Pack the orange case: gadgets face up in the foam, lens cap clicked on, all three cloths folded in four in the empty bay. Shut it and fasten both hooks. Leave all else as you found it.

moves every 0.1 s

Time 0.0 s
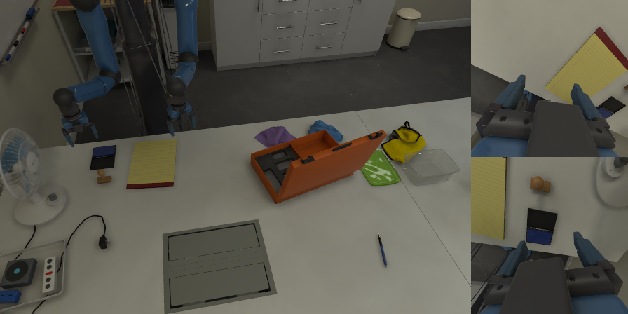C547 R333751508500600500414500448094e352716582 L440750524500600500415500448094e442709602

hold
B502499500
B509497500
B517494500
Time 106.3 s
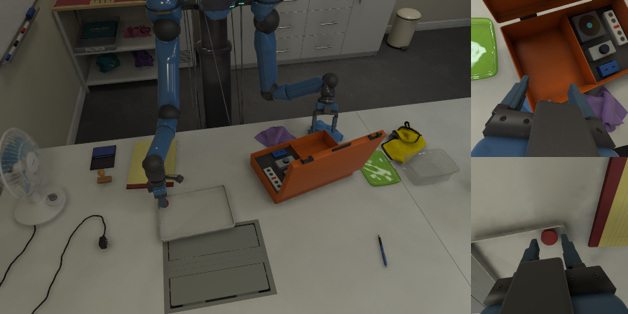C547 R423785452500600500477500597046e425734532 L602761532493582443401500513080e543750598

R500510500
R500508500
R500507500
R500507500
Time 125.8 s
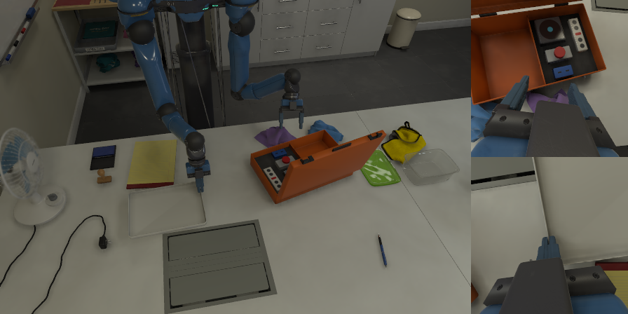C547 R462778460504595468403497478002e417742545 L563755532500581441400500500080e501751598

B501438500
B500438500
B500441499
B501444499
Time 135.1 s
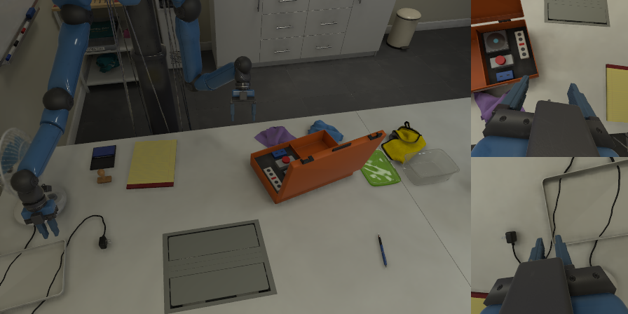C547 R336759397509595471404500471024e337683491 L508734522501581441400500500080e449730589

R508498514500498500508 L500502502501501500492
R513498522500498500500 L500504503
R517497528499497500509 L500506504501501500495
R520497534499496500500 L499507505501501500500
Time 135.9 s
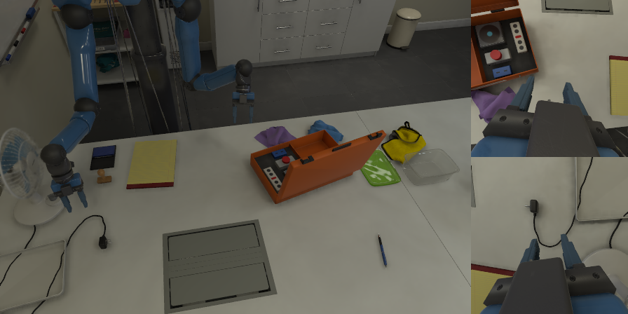C547 R353756426512595471408499460045e344715520 L507741525498583445400500504060e447730590

R525496541500494499500 L499509504502502500500
R525497541500494500500 L499508505502502500500
R526498541500494500503 L499507505502502500500
R527498541500492499500 L500507504
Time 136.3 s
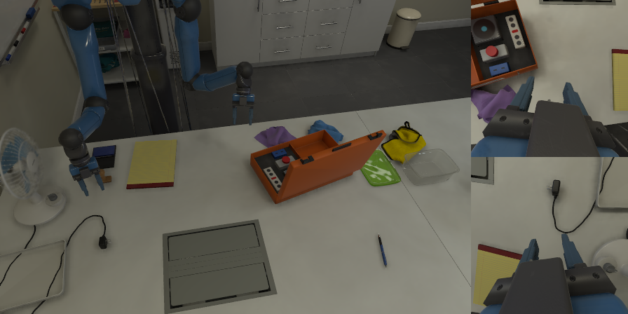C547 R364755444515595471413499452048e347723535 L507744527496585447400500507060e446730591

R528499540499491498500 L500506503501501500500
R529500540499490499500 L499505503501502500500
R529500539500490499504 L499505503501502500500
R528500539500490499500 L500505503501502500500
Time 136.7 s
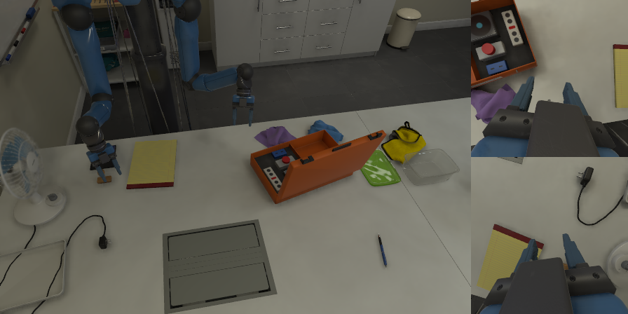C547 R375755460520594472420500441052e348728549 L507747528495586448400500510060e445730591

R528500539499490499500 L500505503
R529500540499490498500 L500505504501501499500
R528500540500490498503 L500505504501502499500
R528500539500490499500 L499504503501502500500
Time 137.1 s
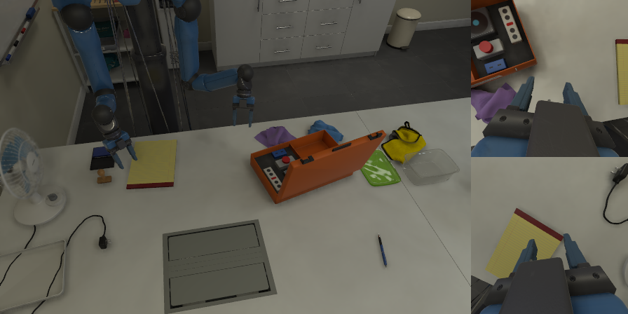C547 R389755480526593475431500428055e347730562 L507749530494586450401500512060e444730591

R528500539500491499500 L499505503501501500500
R528500539499491499500 L500505503501501500500
R528500539499490498504 L500505503501502500500
R528500539500490498500 L499505503501502500500
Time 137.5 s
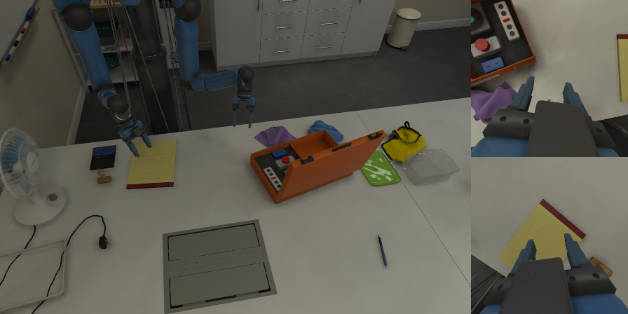C547 R401755497531592478442500418059e343730572 L507752531493587451401500515060e444730592

R529500539500490499500 L499505503502501500500
R528500538499490499500 L499505503502501500500
R526500537500491499500 L500504503501502500500
R521500530500493499500 L500503503
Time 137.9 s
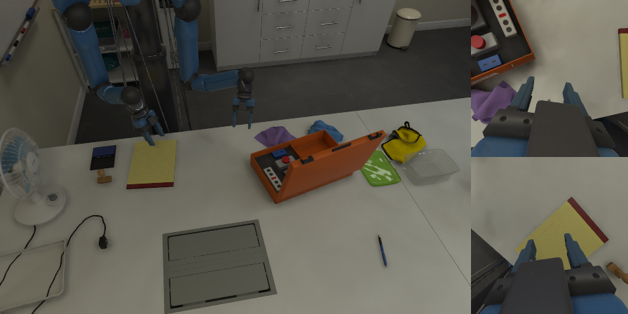C547 R413755514535592482454499411059e339730576 L506754532492588453401500517060e443730592

R515500520500495499500 L500502502
R508500511500497499500 L500502501
R503500504
hold
hold
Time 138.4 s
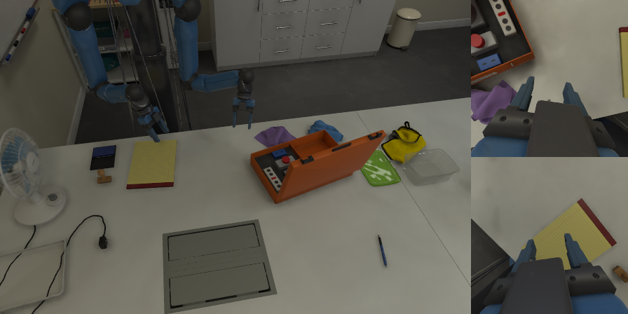C547 R416755518536592482457500410059e338730576 L506755533492588453401500517060e443730592

hold
hold
B500503500
B500508500
B500515500
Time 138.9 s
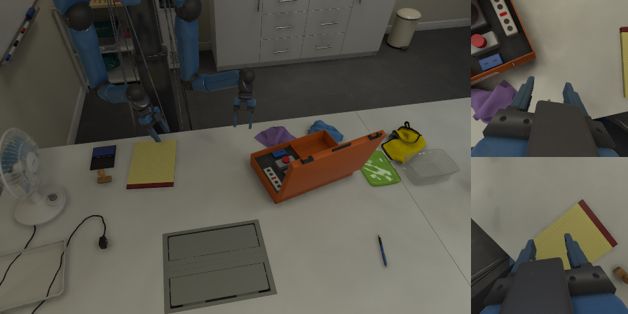C547 R418755518537591483457500410059e339730577 L508754533492588453401500517060e445730592

B500523500
B499531500
B499537501
B500541501
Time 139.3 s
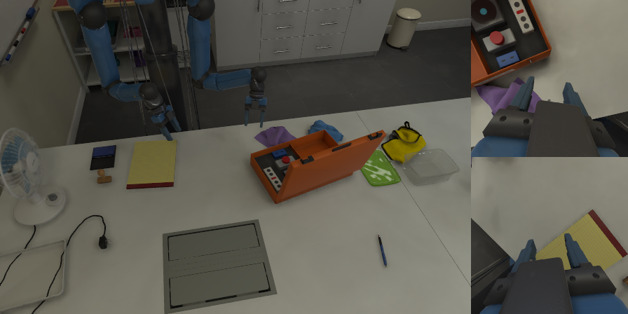C547 R433755521536591483458500409059e352730579 L523754536492588453401500517060e457730595

B500546500
B499549500
B499552500
B500553501
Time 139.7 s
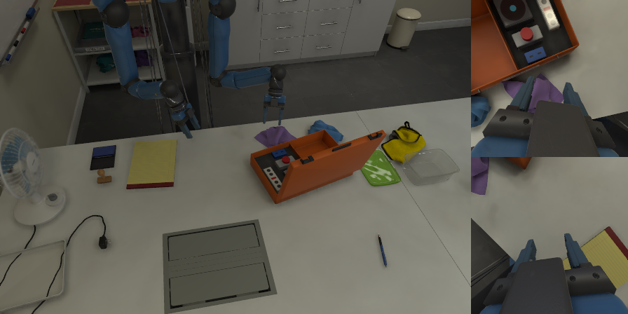C547 R455755525536591483458500409059e373730583 L545754540492588453401500517060e479730598

B500554501
B499553500
B499551500
B500548500
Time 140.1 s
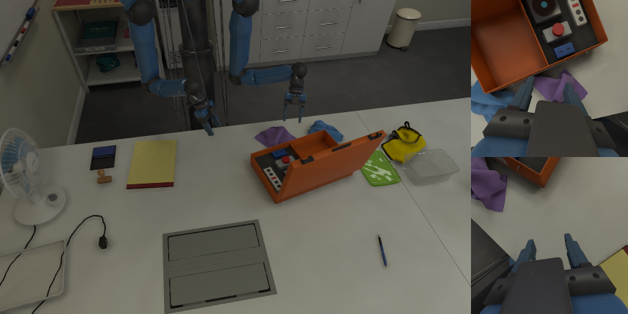C547 R478755529536592483458500409059e397730587 L568755544492588453401500517060e502730603

B500544501
B499540501
B499534500
B500528500
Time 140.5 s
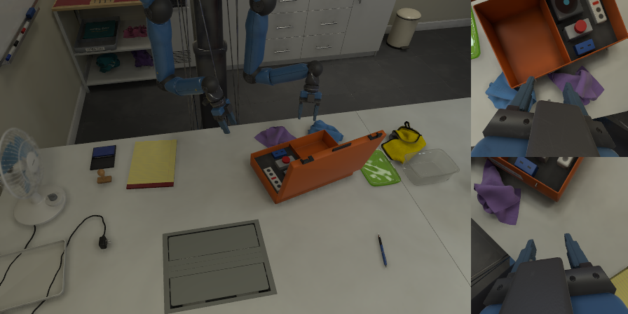C547 R495755532536592483458499409059e415730590 L585755547492588453401500517060e520730606

B500521500
B500513500
B500505500
hold
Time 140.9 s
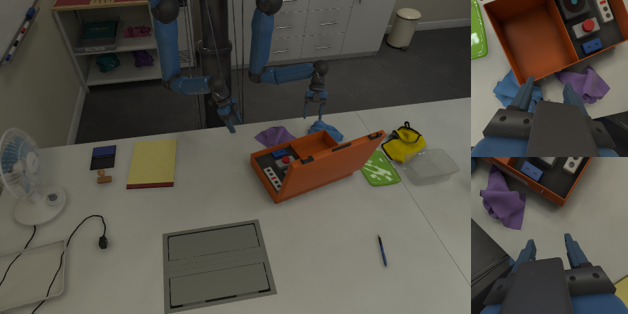C547 R500755533536592483458499409059e421730591 L590755548492588453401500517060e526730607

hold
hold
hold
hold
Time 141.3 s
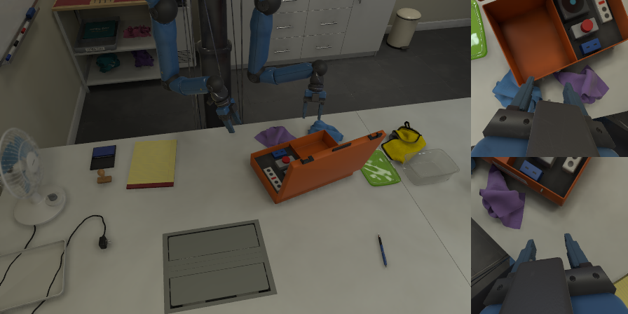C547 R499755533536591483458500409059e421730591 L589754548492588453401500517060e526730607

B500500500
hold
hold
hold
